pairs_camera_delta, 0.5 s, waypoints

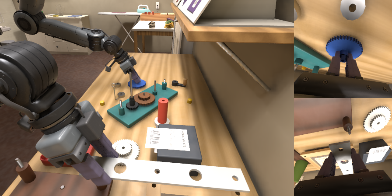R -78 130 307, 42 78 46, 9 -54 84, 42. L -51 -97 843, 50 70 51, -10 -54 83, 19. Base. Camera 409, 0 -84 -54

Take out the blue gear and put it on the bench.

R: position x=+1 y=-1 z=+0 rotation rx=+0.0 ry=+0.2 rz=-0.3 grip=-10 | L: position x=+1 y=+5 z=+2 rotation rx=-0.2 ry=+0.0 rz=+0.1 grip=+17 | base forward=+0 left=+0 turn_left=+0.0
